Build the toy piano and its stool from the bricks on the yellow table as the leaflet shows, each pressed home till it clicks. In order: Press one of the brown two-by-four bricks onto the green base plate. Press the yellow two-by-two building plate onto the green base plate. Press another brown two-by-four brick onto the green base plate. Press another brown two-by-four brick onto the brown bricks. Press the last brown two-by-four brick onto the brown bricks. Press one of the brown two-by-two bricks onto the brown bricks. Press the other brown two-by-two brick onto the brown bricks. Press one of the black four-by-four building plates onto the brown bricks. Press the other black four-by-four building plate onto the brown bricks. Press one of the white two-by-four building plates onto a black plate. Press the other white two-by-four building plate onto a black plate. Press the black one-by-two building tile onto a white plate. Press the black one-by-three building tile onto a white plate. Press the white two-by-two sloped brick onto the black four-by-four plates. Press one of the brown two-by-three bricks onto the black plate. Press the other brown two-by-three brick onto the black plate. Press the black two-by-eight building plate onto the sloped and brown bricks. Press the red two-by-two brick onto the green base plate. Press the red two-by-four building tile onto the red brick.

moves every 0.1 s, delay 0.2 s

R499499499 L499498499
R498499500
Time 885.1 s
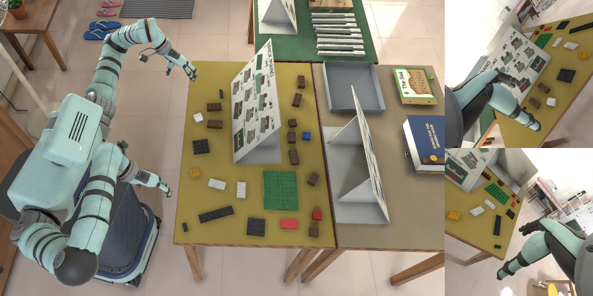C559 R447756368500600500597500475081t513490603i518589604m503590605e418706300 L461750479500600500403500525080t513510603i518411604m503410605e394751522

R497500501502500502500
R495503503504501504500e502503499
R492507506506502507500e501501500
R489509510509502510500e502503499
R486509513513504513500e503506497
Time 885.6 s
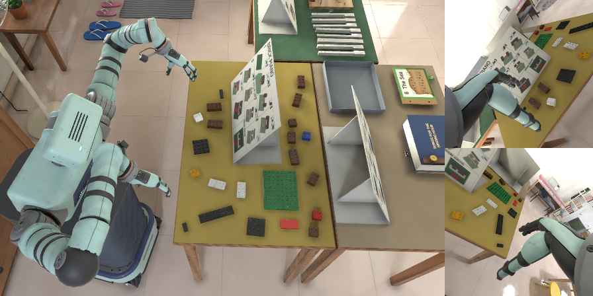C559 R446757369497600503597504475081t513490603i518589604m503590605e418707299 L461750479500600500403500525080t513510603i518411604m503410605e394751522

R483510516516506516500e503506498
R480509520518508519500e504507497 L498498499
R476506524521511523500e505509496
R475501528523514527500e505509496
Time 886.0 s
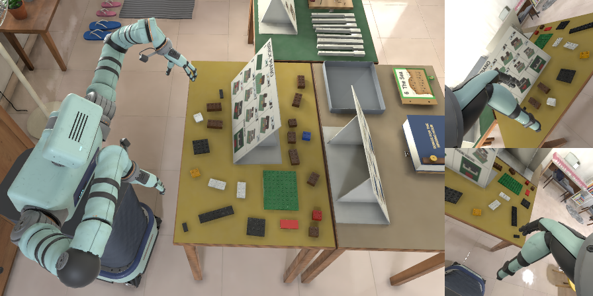C559 R439762376478595521592528472081t513490603i518589604m503590605e419708299 L461750479500600500403500525080t513510603i518411604m503410605e394751522

R475495531525518530500e504509495
R478487533527523534500e505512495
R484478534527527538500e505512495
R493470534527532542500e505513494
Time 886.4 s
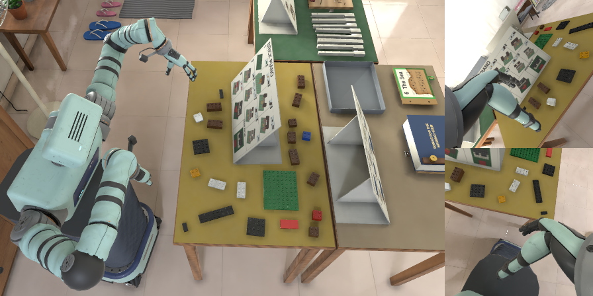C559 R428762390454567557565570471081t513490603i518589604m503590605e421711298 L461750479500600500403500525080t513510603i518411604m503410605e394751522

R504465532526535546500e506515493
R518463526525538550500e506516493
R533464519523541553500e505515494
R546469511521542555500e505515494
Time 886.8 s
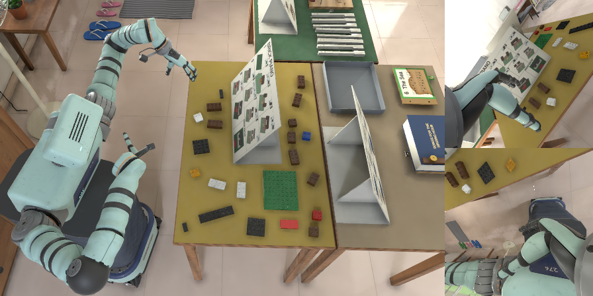C559 R425749407467509594498599490081t513490603i518589604m503590605e423715296 L461750479500600500403500525080t513510603i518411604m503410605e394751522

R557476503521543557500e506517495
R562483496521544558500
R563492488521543559500
R560501481521542559500
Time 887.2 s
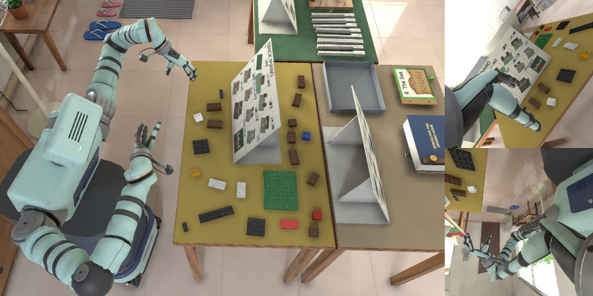C559 R447734413539479590434562543081t513490603i518589604m503590605e424720294 L461749479500600500403500525080t513510603i518411604m503410605e394751522

R551514476520540558500e509521499
R540525472517538555500e509521501
R528534470514536552500e508520501
R516538471511533549500e507518501
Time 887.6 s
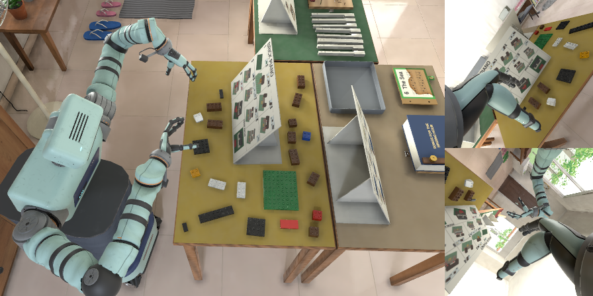C559 R476737405587522545458484589081t513490603i518589604m503590605e428728294 L461750479500600500403500525080t513510603i518411604m503410605e394751522

R505539473509530545500e506516502
R496536476506527541500e505514502
R490532479503524537500e505511504
R486526482501520531500e504510503
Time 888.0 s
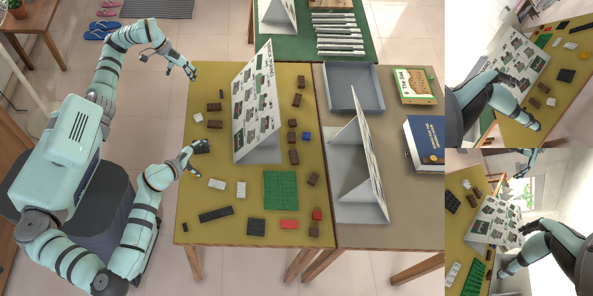C559 R484756391562577514528462588081t513490603i518589604m503590605e430735294 L461750479500600500403500525080t513510603i518411604m503410605e394751522

R485521485500517526500e503509502
R485516488499514522500e503508502
R487511490499510517500e503507503
R490507493499507512500e502505501
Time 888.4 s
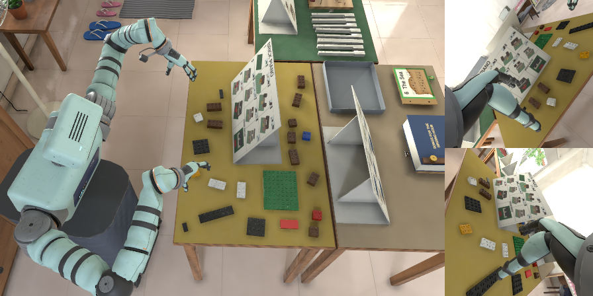C559 R477769383520598503568484571081t513490603i518589604m503590605e432740294 L461750479500600500403500525080t513510603i518411604m503410605e393751522

R493504495499504507500e501503501
hold
hold
R499499499500500500500
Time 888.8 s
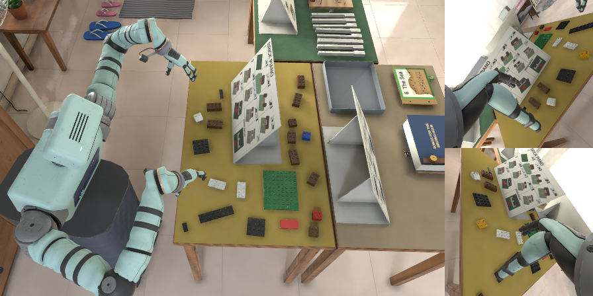C559 R473774380501600500578499563081t513490603i518589604m503590605e432742294 L461750479500600500403500525080t513510603i518411604m503410605e394751522

hold
hold
hold
R498498500
R497497499
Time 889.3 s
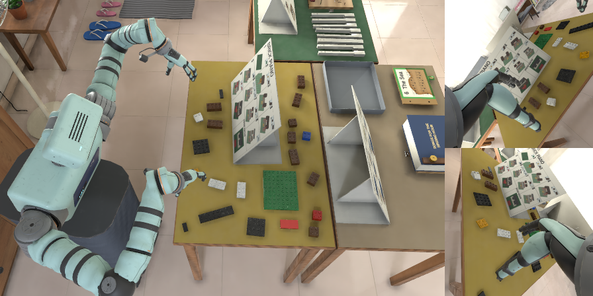C559 R473774379500600500578500563081t513490603i518589604m503590605e432742294 L461750479500600500403500525080t513510603i518411604m503410605e393751522

hold
R498497499
hold
hold
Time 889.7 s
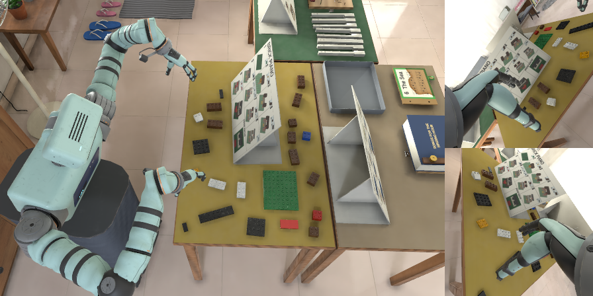C559 R472774379500600500578500563081t513490603i518589604m503590605e432742294 L461750479500600500403500525080t513510603i518411604m503410605e393751522

hold
R498493500e498493502 L498493500e498493500
R497484500e494482503 L496484500500500499500e493481501
R496476500499500499500e490474503 L495477500e490471502
R496472500e489470504 L496473500500500499500e492466502
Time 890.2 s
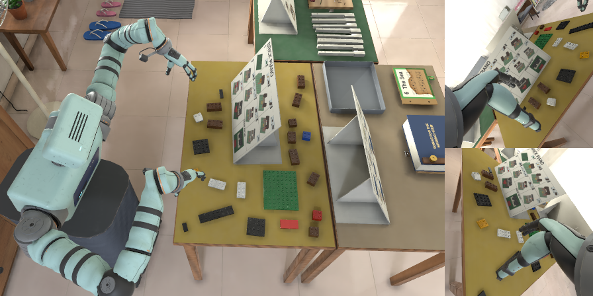C559 R472773379500600500578500563081t513490603i518589604m503590605e432740294 L461749479500600500403500525080t513510603i518411604m503410605e393750522

R498471499e489470504 L498471499e496466501
R500475499e491475504 L500474499e499470501
R501481499e492480503 L501479499e498474501
R501482499e493481503 L500480499e498475501
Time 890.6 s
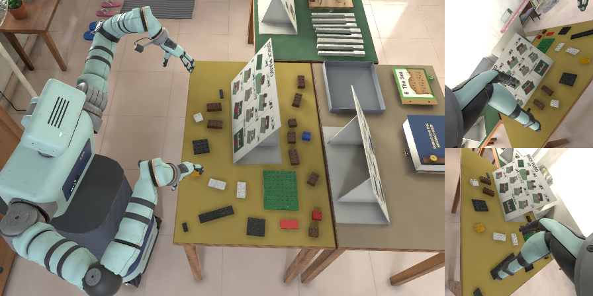C559 R471760380501600499578500563081t513490603i518589604m503590605e427726296 L460737480501600500403501525080t513510603i518411604m503410605e389736523

R500482499e493482503 L499481499e499477501
R499485499501500500500e493484503 L500484498500500500500e499477501
R499492499e495489503 L500490498e499482501
R500499498500500501500 L500498499e501493500
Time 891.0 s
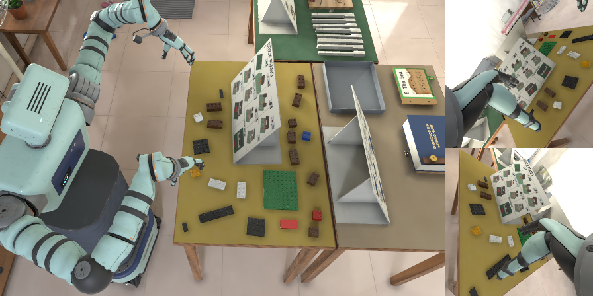C559 R472753380501600499578500563081t513490603i518589604m503590605e423717297 L460729480501600500403501525080t513510603i518411604m503410605e388725523

L500500499500500500500
hold
hold
hold
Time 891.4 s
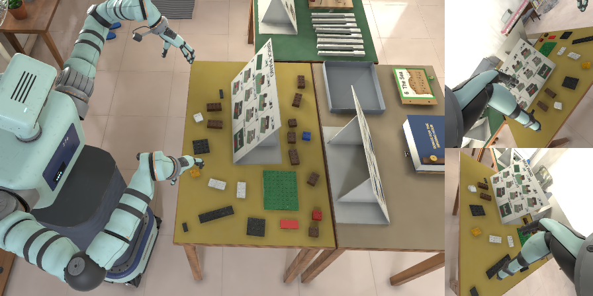C559 R472751379499600500578501563081t513490603i518589604m503590605e422714298 L461727479500600500403500525080t513510603i518411604m503410605e388720524

B501500502
R498497500 B504499509
B508498520
L501498499 B513497532
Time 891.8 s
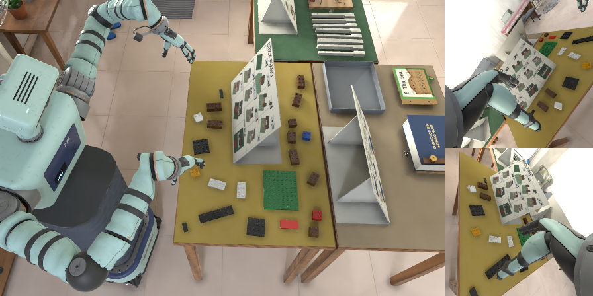C559 R472751380500600500577501563081t513490603i518589604m503590605e422714298 L461727480500600500403500525080t513510603i518411604m503410605e388721524

B518496542
B521496551
B524496559
B528495566
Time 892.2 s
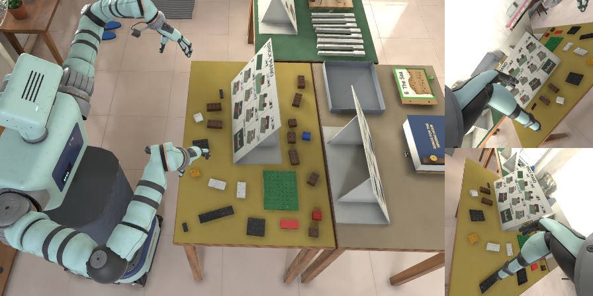C559 R477751387500600500573500569081t513490603i518589604m503590605e436714303 L458727486500600500402500517080t513510603i518411604m503410605e381720524

B530494571
B531494574
B532495576
B532495576
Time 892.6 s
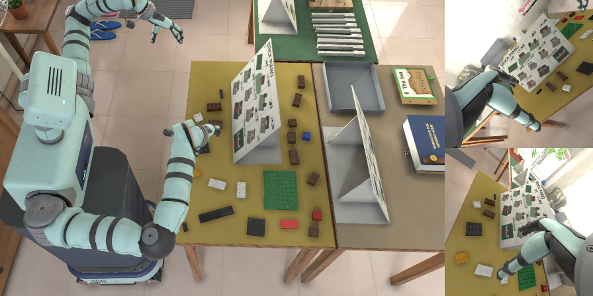C559 R488751410500600499556501583081t513490603i518589604m503590605e464714318 L448727503500600500400500495080t513510603i518411604m503410605e365720523

B531495574
B529495570
B527495565
B525495559
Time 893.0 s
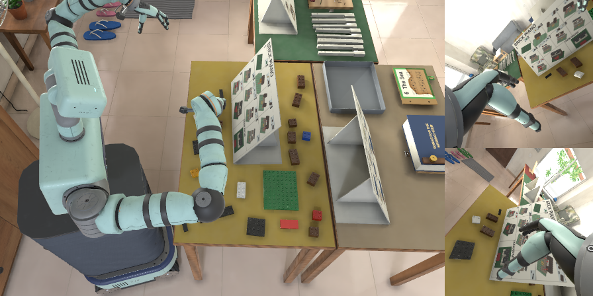C559 R494751437500600499535501594081t513490603i518589604m503590605e492714342 L434727518500600500404500472080t513510603i518411604m503410605e348721518

B521496551
B517496541
B513497531
B509498521
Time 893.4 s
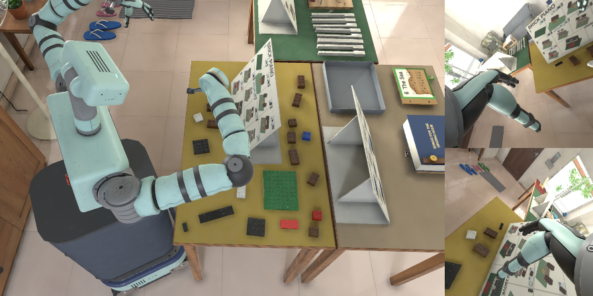C559 R495751459500600499517501599081t513490603i518589604m503590605e510713365 L420727527500600500411500455080t513510603i518411604m503410605e336721512

B504499509
hold
hold
R499508499t500504501i500496501m500495500 B500500500
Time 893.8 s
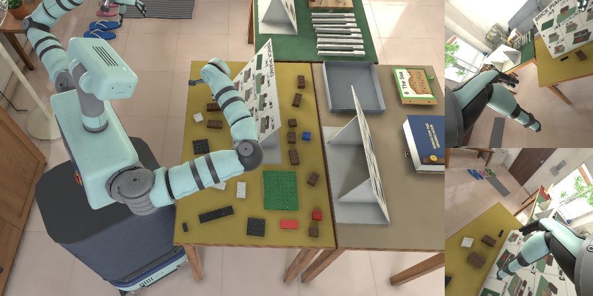C559 R494751467500600499510501599081t513490603i518589604m503590605e516713374 L415727530500600500414500449080t513510603i518411604m503410605e332721509

R500520500t500510501i500490501m500490500
R500533500t500511501i500488501m500488500
R500544500t500513500i500488500m500488500
R499553500t500511500i500489500m500488500
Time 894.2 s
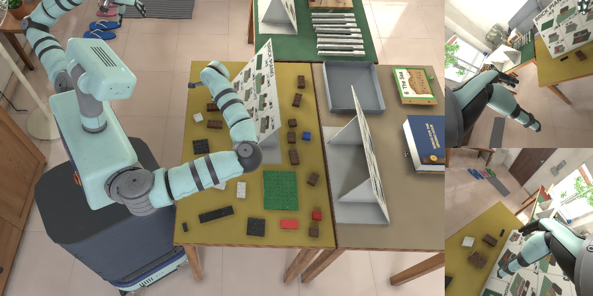C559 R493754467500600499510501599081t513492604i518587605m503587605e516716374 L414727529500600500414500449080t513510603i518411604m503410605e332720509

R497557501501499500500t500503500i500498500m500499500
R498555501t501516499i500490499m500494499
R498548500t500504500i500497500m500496500
R498536499t500512499i500493500
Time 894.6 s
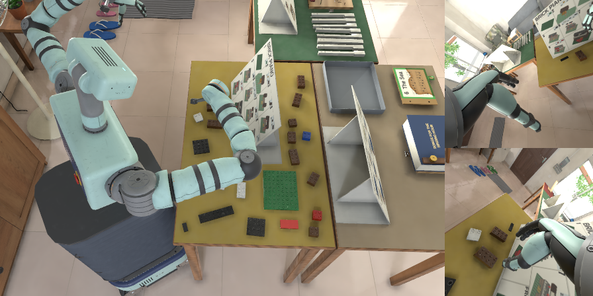C559 R493779468500600499509501600053t513507605i518571606m503572605e517731375 L415727529500600500414500449080t513510603i518411604m503410605e332721509

R499524499t499497500i500501500
R499513499
R500505499
hold
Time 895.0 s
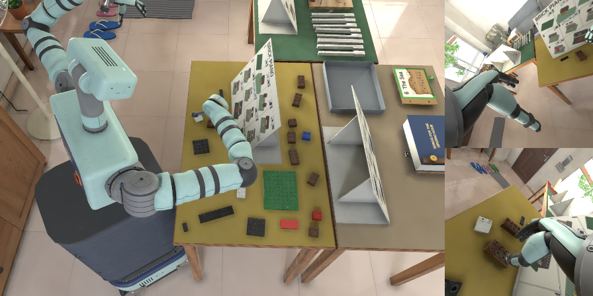C559 R493796468500600500509500600039t513516604i518566605m504568605e515743375 L415727529500600500414500449080t513510603i518411604m503410605e332721509

R500499499
hold
hold
R498503497
R497508495
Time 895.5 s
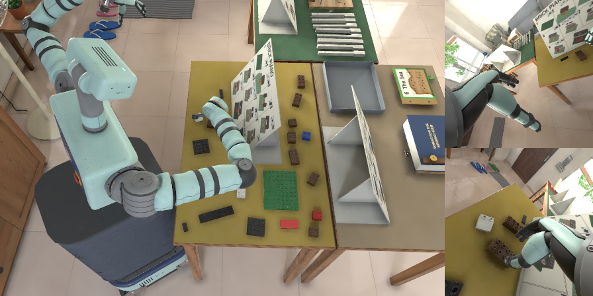C559 R493798468500600500509500600045t512511604i518568605m504568605e515744375 L415727529500600500414500449080t513510603i518411604m503410605e332720509

R498513496
R500516498t500503500i500497500m500497500
R500514498t500505500i500495500m500495500
R499509498m500495500
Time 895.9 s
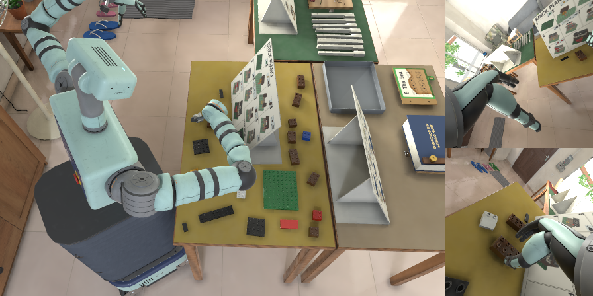C559 R492802467500600500509500600045t512511604i518568605m504568605e514747375 L415727529500600500414500449080t513510603i518411604m503410605e332720509

R499505499t500502500i500499500m500499500
R500503499t501506499i500496499m500498499
Rt501500500i500499500m500499500
Rt500504500i500497500m500498500
